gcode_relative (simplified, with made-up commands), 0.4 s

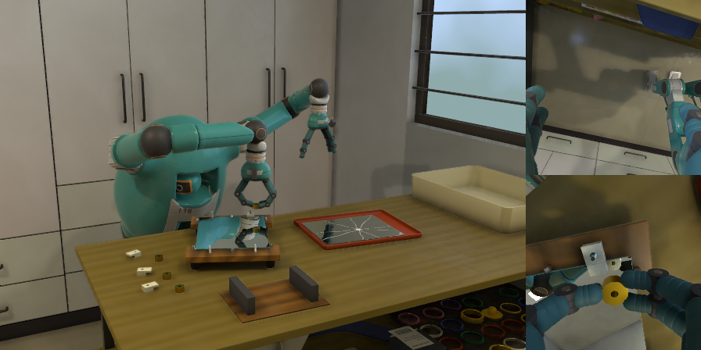R 463 19 87, 1 0 -100, 68 74 1, 15, tips 0 -17 129, 12 14 131, -12 16 131. L 270 450 171, -1 0 -100, 0 -100 0, 126, tips 0 75 145, 12 -74 147, -12 -74 147. Base. Camera 1829 -1001 640, -77 59 -26, 61 79 0

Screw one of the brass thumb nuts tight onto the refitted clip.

T1 G91 G1 X-12.0 Y-6.8 Z-10.0 A0.0 B0.4 C9.7 S0.6
